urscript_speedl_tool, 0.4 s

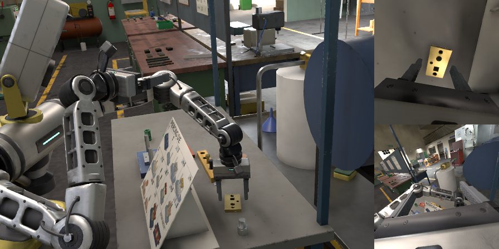R -122 227 939, 60 7 80, 80 4 -60, 110. L 86 669 1056, 0 100 0, -100 0 8, 70. Base. Camera 703, -3 37 93, 100 9 0

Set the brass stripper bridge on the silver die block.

speedl(in_tool([0.000, 0.000, 0.000, 0.00, 0.00, 0.00]), a=5) # right
rq_move(0) # right
speedl(in_tool([0.002, 0.004, 0.042, 0.00, 0.00, 0.00]), a=5) # left
rq_move(93) # left
set_base([0.000, 0.000, 0.000])
